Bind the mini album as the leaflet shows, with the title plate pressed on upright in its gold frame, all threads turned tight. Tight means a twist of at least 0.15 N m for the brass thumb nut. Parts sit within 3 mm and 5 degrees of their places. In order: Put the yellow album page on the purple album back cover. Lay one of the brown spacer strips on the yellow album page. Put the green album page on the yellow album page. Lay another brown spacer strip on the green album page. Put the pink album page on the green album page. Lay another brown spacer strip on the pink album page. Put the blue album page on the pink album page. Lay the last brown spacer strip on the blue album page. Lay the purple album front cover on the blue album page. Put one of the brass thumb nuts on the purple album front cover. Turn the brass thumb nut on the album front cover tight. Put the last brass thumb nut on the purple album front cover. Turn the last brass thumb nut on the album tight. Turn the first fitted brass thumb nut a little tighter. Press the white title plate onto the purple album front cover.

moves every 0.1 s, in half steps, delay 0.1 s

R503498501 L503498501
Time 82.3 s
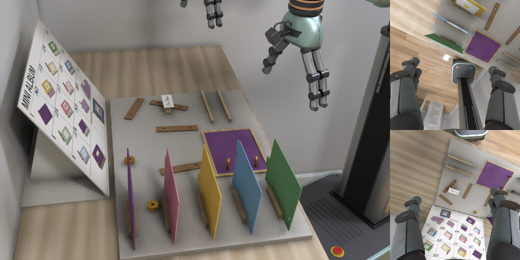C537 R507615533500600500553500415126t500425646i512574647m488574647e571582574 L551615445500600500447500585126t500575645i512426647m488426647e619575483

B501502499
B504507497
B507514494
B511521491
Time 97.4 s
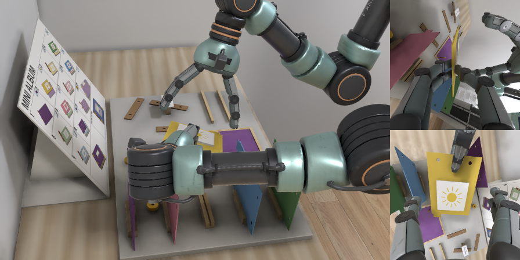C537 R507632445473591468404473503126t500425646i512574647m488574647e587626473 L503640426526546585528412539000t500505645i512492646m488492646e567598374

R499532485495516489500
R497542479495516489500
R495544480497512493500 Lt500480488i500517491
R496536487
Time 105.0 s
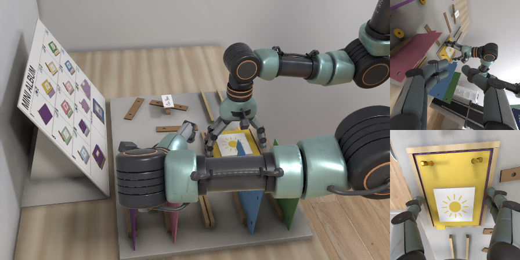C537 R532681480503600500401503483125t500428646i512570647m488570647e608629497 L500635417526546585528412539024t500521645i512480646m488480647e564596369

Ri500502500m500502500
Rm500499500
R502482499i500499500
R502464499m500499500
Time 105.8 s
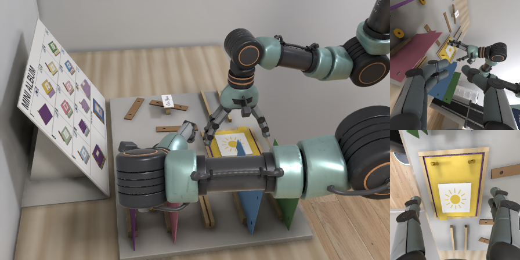C537 R532671479502600500401502483126t500424646i512574647m488574647e607628498 L501635417526546585528412539024t500521645i512480646m488480647e565596369

hold
R502498499
hold
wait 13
R499498498500504500500t500502500i500498500m500498500 L522508494506502513500
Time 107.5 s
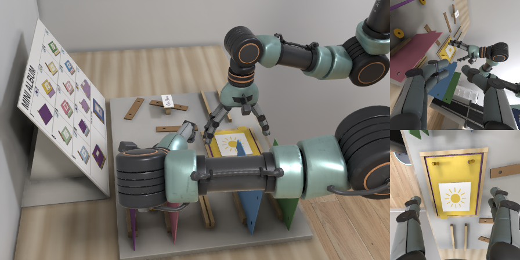C537 R532671480503600500401503483126t500424646i512574647m488574647e606628498 L500635417526546585528412539024t500521645i512480646m488480647e565596369

R496498495500510500500t500511500i500490500m500490500 L545520487512502525500
R490498494501516502500t500512500i500488500m500488500 L566528477516504532500
R487500491501522502500t500510499i500489499m500489499 L579530466517506540500
R481500489500530500500t500508499i500489499m500489499 L588536457518508547500
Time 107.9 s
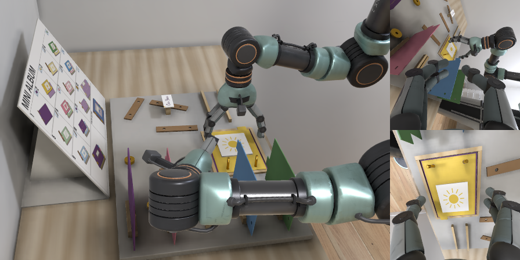C537 R530671479502600500400502492111t500435646i512564647m488563647e605628497 L510640414519543589546417530024t500521645i512480646m488480647e576609369

R472498487500538500500t500507500i500489500m500489500 L599540452520510555500
R466498485500546500500t500506500i500488500m500488500 L603542450520508559500
R464498484500548500500t500506500i500487499m500487499 L605546451519506562500
R464500484500550500500t500507500i500488495m500488495 L605548460516504565500
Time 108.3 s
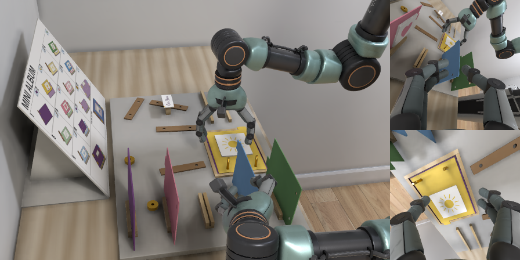C537 R524671476503600499402503518093t500442646i512552647m488552647e599629493 L528648405509536593574436518024t500521645i512480646m488480647e602625364

R466502485500550500500t500508499i500487489m500487489 L598548477514498566500
R468504484500548500500t500508500i500487486m500487486 L586548503514492565500
R468506484501548502500t500509497i500489489m500489489 L574552529510486562500
R468508484501548502500t500510493i500490494m500490494 L559546538507484552500
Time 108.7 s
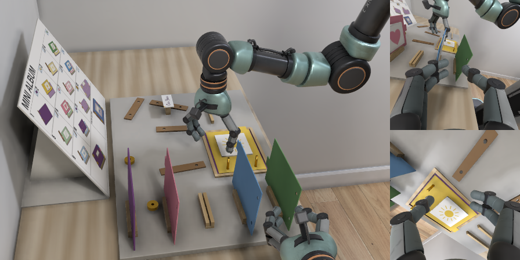C537 R516672472503600498418503557064t500452645i512533634m488533635e592628489 L551660400489524596597482516024t500521645i512480646m488480647e631630358

R467512483501550502500t500510490i500497498m500497498 L546536531504486540500
R467514478503550501500t500513486i500495499m500495499 L530522516501492526500
R469514477504548503500t500511490 L514510506
R472512478502544504500t500508494 L504502500499500503500
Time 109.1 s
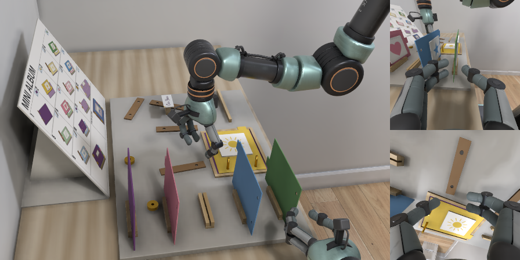C537 R508675468502600499444502583042t500467633i512526631m488526631e585626483 L559666406475517595597507524024t500521645i512480646m488480647e646628363

R478510482501538502500t500506498
R483506488501528502500t500494504i500499500m500499500
R489502492501518502500t500503500
R496502497501510502500 L503498501
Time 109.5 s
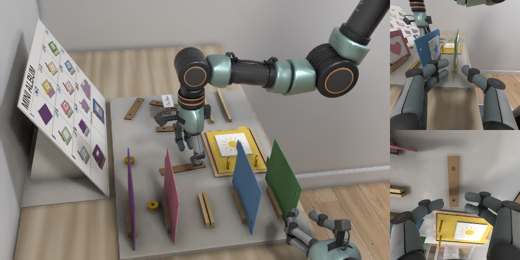C537 R503677465500600500467500594037t500470631i512524631m488524631e581625479 L559667406475517595597508524024t500521645i512480646m488480647e647628364

Rt500505498
R500498500500502500500
hold
hold
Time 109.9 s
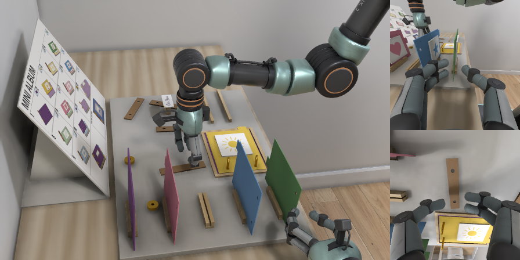C537 R502678465500600500471500596032t500475630i512524631m488524631e580625478 L559667406475517595597508524024t500521645i512480646m488480647e647628364

R503498501
hold
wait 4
R502514499
R502528499
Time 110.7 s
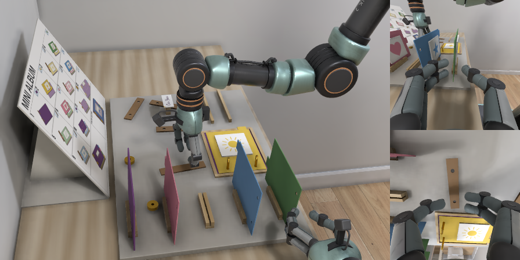C537 R502678465500600500470500596032t500475630i512524631m488524631e580625478 L559667406475517595597508524024t500521645i512480646m488480647e647628364

R502532499
R500530500498500501500
R502524499
R502514499
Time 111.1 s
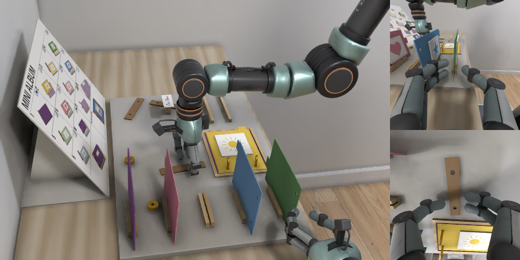C537 R502685464500600500470500596032t500475630i512524631m488524631e581625478 L559667406475517595597508524024t500521645i512480646m488480647e647628364

R502506499
hold
hold
hold
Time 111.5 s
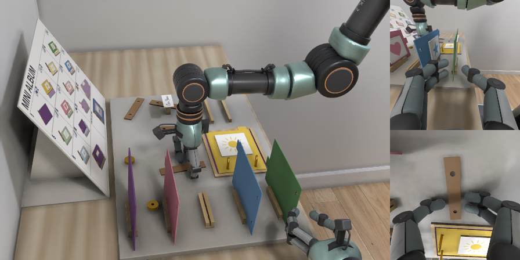C537 R502687464500600500470500596032t500475630i512524630m488524630e581625478 L559667406475517595597508524024t500521645i512480646m488480647e647628364

hold
hold
Rt500504500i500495500m500495500
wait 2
Rt500503500i500495500m500495500
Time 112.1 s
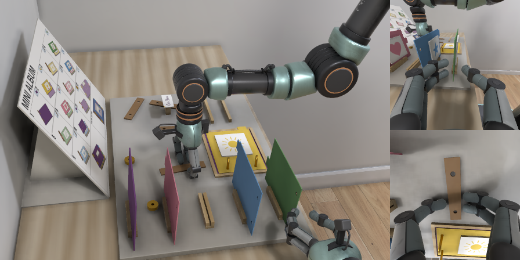C537 R502687464500600500470500596027t500477630i512521630m488521630e580625478 L559667406475517595597508524024t500521645i512480646m488480647e647628364

Rt500503500i500495500m500495500
Rt500503500
Rt500504500i500495500m500495500
Rt500504500i500495500m500495500
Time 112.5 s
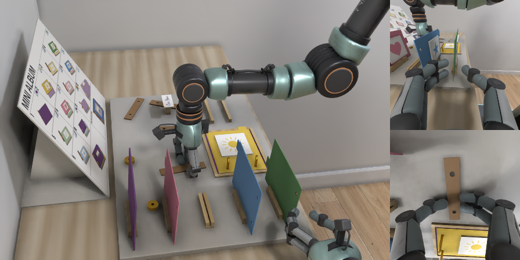C537 R502687464500600500470500596019t500480630i512516630m488515630e580625478 L559667406475517595597508524024t500521645i512480646m488480647e647628364

Rt500499500i500500501m500500501
Rt500502498i500499499m500499499
Rt500503498i500498498m500498498
Rt500505498i500497498m500497498
R503496501i500497499m500497499 L500500509
R503488501 L496502524501500502500
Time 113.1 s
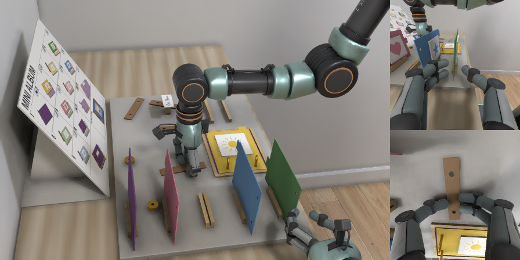C537 R502686464500600500470500596017t500480629i512514630m488514630e580625478 L559667406475517595597508524024t500521645i512480646m488480647e647628364

R504478503 L491504537
R507466505 L489506545
R525456515498502501500t500505498i500496498m500496498 L489506541
R553450532497504499500 L492504530
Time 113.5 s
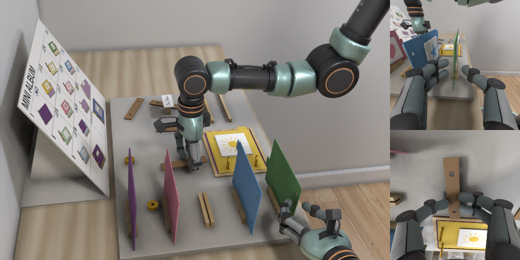C537 R503681465500600500471500596016t500481629i512514630m488514630e581625479 L557668414475517595597508524024t500521645i512480646m488480647e644629370

R581452543496506500500t500506498i500495498m500495498 L498502519
R601460549496512500500 L503500510
R607478542499514498500t500507496i500494497m500494497
R598498524503512496500 L502498499
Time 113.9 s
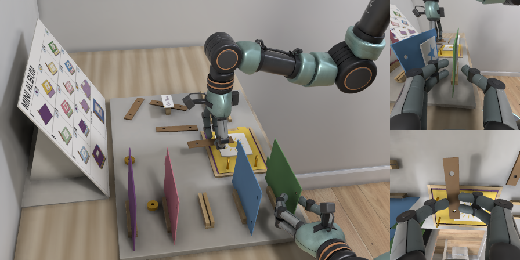C537 R522672474499600497477503597016t500481630i512514630m488514630e596629490 L556669418475517595597508524024t500521645i512480646m488480647e643628374

R581510497504508498500
R553514468504506500500
R530514452
R518510449
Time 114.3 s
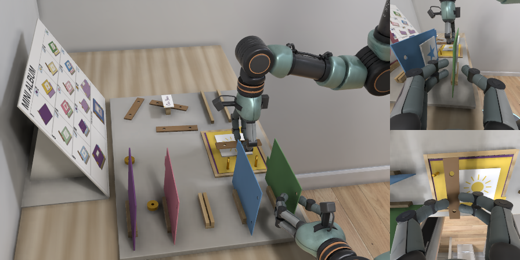C537 R536674472500600500483500599016t500481630i512514630m488514630e612630489 L556669418475517595597508524024t500521645i512480646m488480647e643628374

R510506462
R505502482
hold
hold
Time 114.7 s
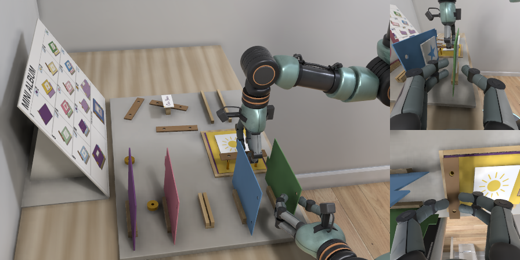C537 R538675465500600500483500599016t500481630i512514630m488514630e616630477 L556669417475517595597508524024t500521645i512480646m488480647e643628374

R502498499
hold
hold
hold
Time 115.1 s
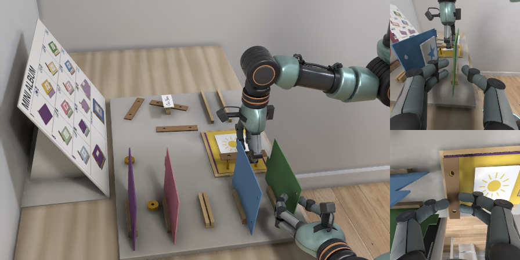C537 R538675465500600500483500599016t500481630i512514630m488514630e616630477 L556669418475517595597508524024t500521645i512480646m488480647e643628374

hold
hold
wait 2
R501500502498500501500 Lt500496500i500504500m500505500
R502502504494500501500
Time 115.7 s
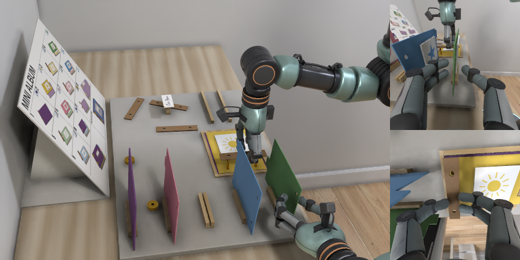C537 R538675465500600500483500599016t500481630i512514630m488514630e616630477 L556669418475517595597508524024t500521645i512480646m488480647e643628374

R504504503 Lm500505500
R503504501 Lt500496500i500504500m500505500
R502510499 Lt500496500i500504500m500505500
R502514499 Lm500505500
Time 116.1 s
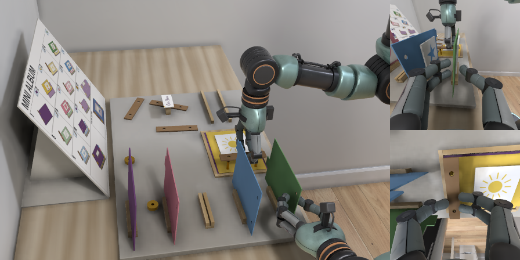C537 R538677465500600497483503598016t500481630i512514630m488514630e616630480 L556669418475517595597508524013t500516645i512485646m488486647e643628374

R501512502 Lt500496500i500504500m500505500
Lt500496501i500504501m500505500
R502500499 Lm500505500
R504500498 Lt500496500i500505500m500505500
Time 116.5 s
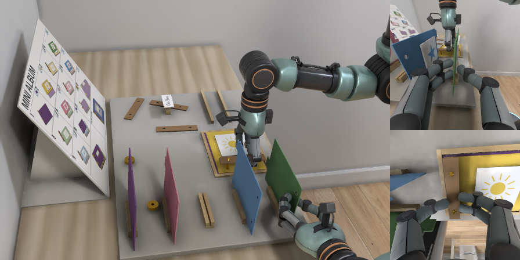C537 R538679465500600497483503598016t500481630i512514630m488514630e616630480 L556669418475517595597508524004t500512646i512489647m488491647e643628374

R504504498 Lt500494500i500506500m500500499
R503506501 Lt500497499i500502499m500503499
Lt500491496i500506497m500509496
Lt500484491i500513493m500516493
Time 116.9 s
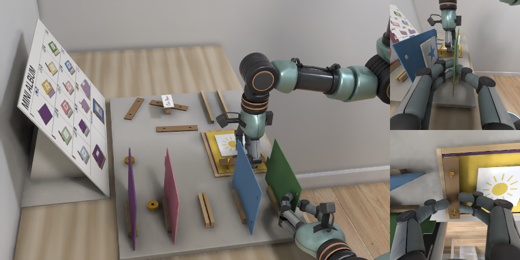C537 R538680465500600497483503598016t500481630i512514630m488514630e616630480 L556669417475517595597508524000t500509646i512492647m488492647e643628374

Lt500479487i500517491m500519490
Lt500480488
R502500499t500506497i500496499m500495499 Li500517492m500519491
R502514499t500502499i500498500m500498500
R502526499t500499500i500501500m500501500 L502496499
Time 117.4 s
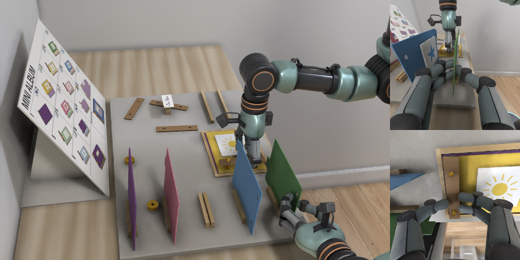C537 R538681465500600497483503598016t500481630i512514631m488514631e616630480 L556669418475517595597508524000t500507644i512494646m488494647e643628374

R503518501t500497500i500502499m500502499 L502480499
R503500501t500496500i500504499m500504499 L504460498
R503480501t500491500i500510500m500511500 L504448498497502495500
R502464499t500486502i500518502m500518502 L501440497496506487500
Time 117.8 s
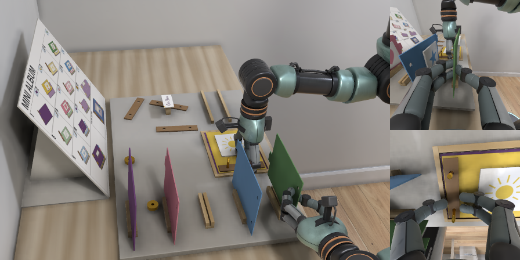C537 R538683465500600497483503598021t500478630i512516630m488516630e616630481 L556663417475517595597508524000t500507645i512494646m488494647e644628375

R502454499t500484508i500524513m500524513 L497440493497512470500
R499452503t500475515i500526516m500526516 L494446487495514453500
R493466521496494500500t500477512i500527512m500526512 L491456486497510444500
R486482545489490501500t500474507i500527505m500527505 L489464487500504440500
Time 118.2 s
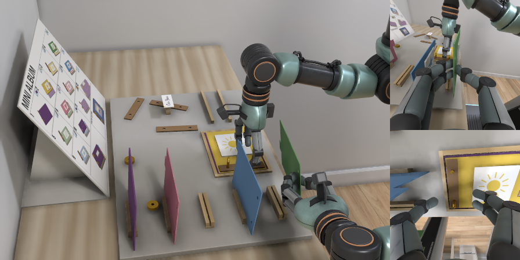C537 R538674466499600497482503598072t500455641i512544644m488544644e616630480 L555651415489526596597482516000t500507645i512494646m488494647e641629375

R478494564483486502500t500475502i500525501m500525501 L489474492501502446500
R470500575479484502500 L489480496500500453500
R465502579476484501500i500509500m500509500 L489484496500498453500
R452496585472482502500t500497500i500503500m500503500 L486484494501496446500
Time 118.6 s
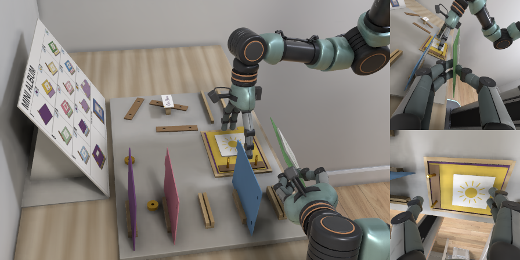C537 R532673480500599484472515595126t500427646i512572646m488572647e609626507 L553646414501529596583447516000t500507645i512494646m488494647e631630373

R439488590469482504500t500498500 L481484489501496442500
R428474575470486506500 L476486492500494440500
R420460554474490506500 L472488493500492436500
R417442522479492508500 L468488493499492434500
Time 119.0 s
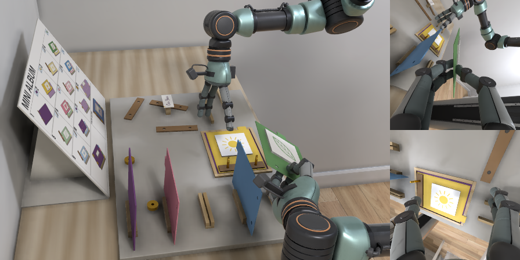C537 R518670498500593463460534585126t500425645i512574647m488574647e598611533 L548643412509527596551416519000t500507645i512494646m488494647e622629371

R425428487486494509500 L462490494498492436500
R438420455496492511500 L452490501498490436500
R453420430503490514500 L439492507498490441500
R468420411507486519500 L420494519496492455500
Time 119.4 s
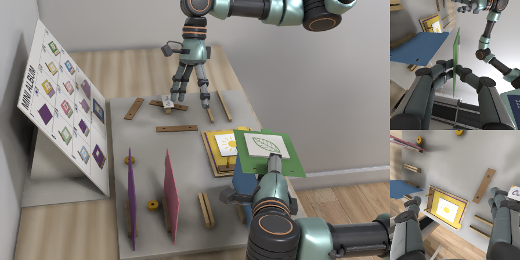C537 R502654493496589455452538579126t500425645i512574647m488574647e584609530 L538642413515523596504403522000t500507645i512494646m488494647e610627369

R482428404512482521500 L405494528493496477500
R496432395517472525500 L397492539491502509500
R508442392518464529500 L401492544489508537500
R521452392521452534500 L413490545487514551500
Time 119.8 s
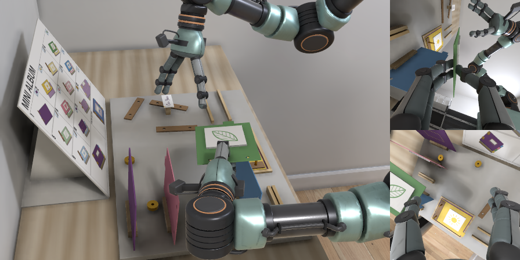C537 R498640472487592463434520572126t500425645i512574647m488574647e577616515 L516641420517526595497404527000t500507645i512494646m488494647e588618370

R533462398523442538500 L428488539485518552500
R538472413524436540500 L443486530487516537500
R537482429524436540500 L458484518490510520500
R525488455519448531500 L479490508495504507500
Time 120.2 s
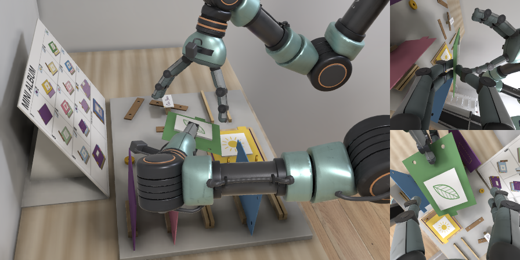C537 R503632451475592471408486537126t500425645i512574647m488574647e580624485 L501639428518540590530411533000t500507645i512494646m488494647e570602374

R512490474512464521500
R504494489505480511500
hold
hold
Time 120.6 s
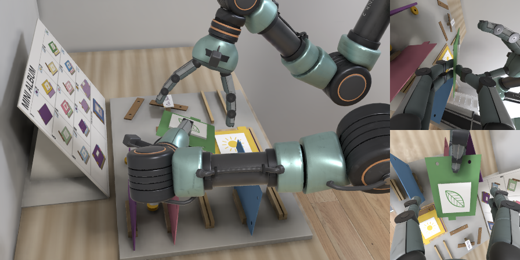C537 R505631446469591472405472513126t500425645i512574647m488574647e586626472 L499638428519541589532412534000t500507645i512494646m488494647e566598374

hold
hold
hold
L504496498
hold
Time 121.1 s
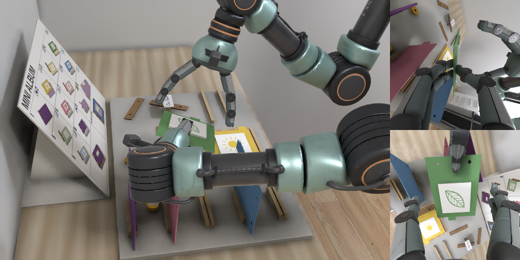C537 R505631446469591471405472513126t500425645i512574647m488574647e586626472 L499638428519541589531412534000t500507645i512494646m488494647e567598374

L504496498
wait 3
L504498500
hold
hold
R502498499
R502500499
R497512493501500497500
R492526488503500496500
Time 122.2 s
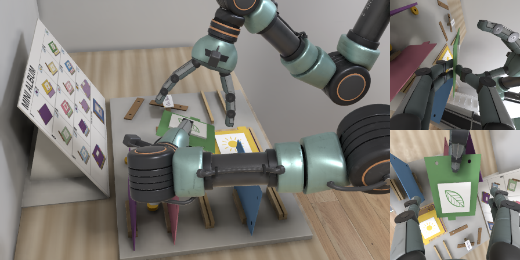C537 R505631446469591471405472513126t500425645i512574647m488574647e586626472 L499638428519541589531412534000t500507645i512494646m488494647e567598374

R489534486503498496500
R489538486
R493530490
R497522493
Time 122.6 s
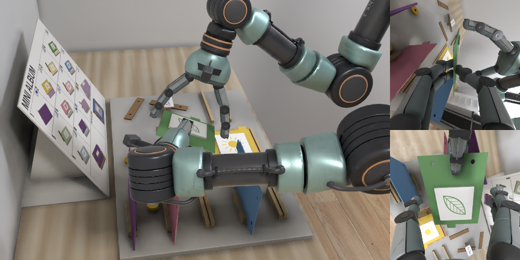C537 R502638444472592473404475512126t500425645i512574647m488574647e586626469 L499638428519541589531412534000t500507645i512494646m488494647e567598374

R498510496
R502502499
hold
hold
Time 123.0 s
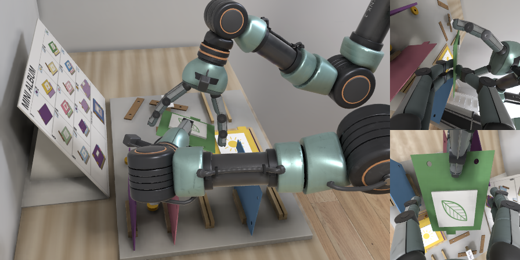C537 R502642443472592472404474512126t500425645i512574647m488574647e587626469 L499638428519541589532412534000t500507645i512494646m488494647e567598374

Rt500504500i500497500m500497500
Rt500512500i500488500m500488500
Rt500512500i500488500
Rt500510500i500489500m500489500
Rt500503502i500499501m500500501
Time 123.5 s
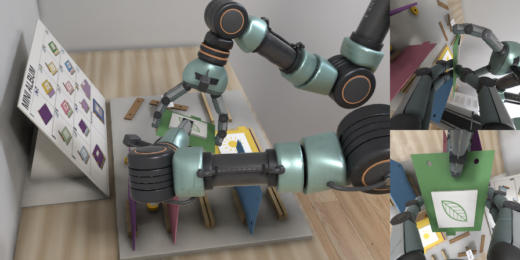C537 R502642443472592472404474512115t500433645i512565646m488565646e587626469 L499638428519541589531412534000t500507645i512494646m488494647e567598374

Rt500510504i500492503m500493503
Rt500521505i500484504m500485504
Rt500524503i500481503m500481503
Rt500526502i500479502m500480502
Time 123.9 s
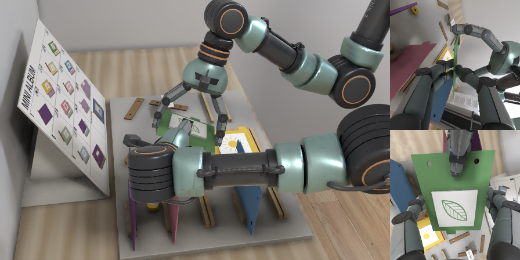C537 R502642443472592472404474512114t500434647i512565647m488565648e587626469 L499638428519541589532412534000t500507645i512494646m488494647e567598374

hold
Rt500525502
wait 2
Lt500489494i500510495m500511495
Lt500499500i500501500m500501500
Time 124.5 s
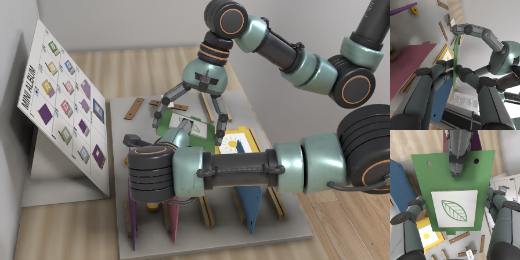C537 R502642443472592472404474512113t500434646i512564647m488564647e587626469 L499638428519541589532412534000t500507645i512494646m488494647e567598374

Lt500501500i500499500m500499500
Lt500502500i500497500m500497500
Lt500503499i500496499m500496499
Lt500507500i500492500m500491500
Lt500512500i500489500m500488500
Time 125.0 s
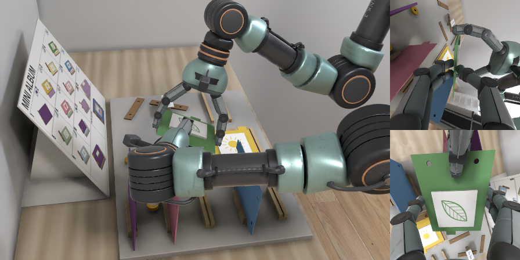C537 R502642443472592472404474512113t500434646i512564647m488564647e587626469 L499638428519541589531412534003t500511645i512491646m488491646e567598374

Lt500509501
hold
Lm500498500
R503500507 L503494492
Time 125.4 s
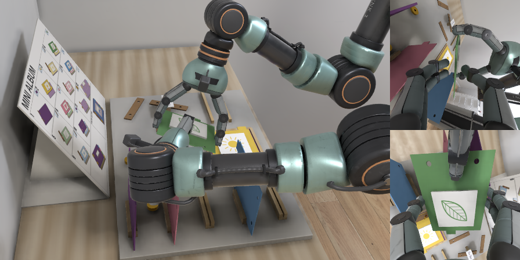C537 R502642443472592472404474512113t500434646i512564647m488564647e587626469 L499638428519541589531412534023t500521646i512481646m488480647e567598374

R507508523 L499486476
R505516542505494502500 L497480461
R496524560512476507500 L496478460
R494528574522460509500 L496482469
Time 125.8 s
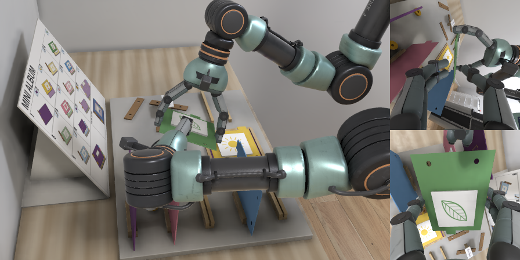C537 R502645449472592474404473508113t500434646i512564647m488564647e588627475 L498636423519541589531412535023t500521646i512480646m488480647e566598371

R501530589530448508500 L498490483
R519530593532446502500
R539532590528458498500
R560532578522476491500
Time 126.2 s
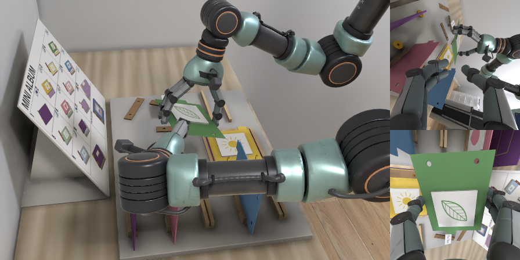C537 R504652469477596484410473466113t500434646i512564647m488564647e588626493 L497634419519541589531411534023t500521646i512480646m488480647e565597369

R576532565519492484500 L506496499
R585536548514508478500
R587542524508524476500
R579548502507534477500
